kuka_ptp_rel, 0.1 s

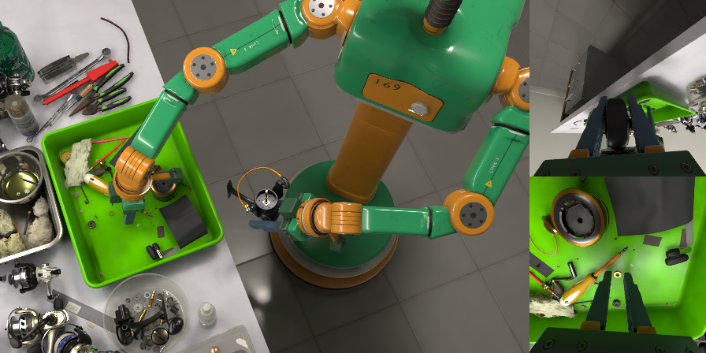R joints 69 47 -92 38 -95 61 -130, 433 -415 26, 10 -16 -98, 82 57 -1, 19. L joints 61 4 -84 75 -100 47 151, 346 -162 82, -2 -67 -74, 100 -3 0, 32. Torso joints 786. Camera 765 -56 1261, -39 -10 -92, -39 92 6

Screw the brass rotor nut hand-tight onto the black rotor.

R: PTP_REL {A1 -0.45, A2 -0.93, A3 0.28, A4 -2.01, A5 0.45, A6 -0.34, A7 -1.20}
L: GRIP(0.3)
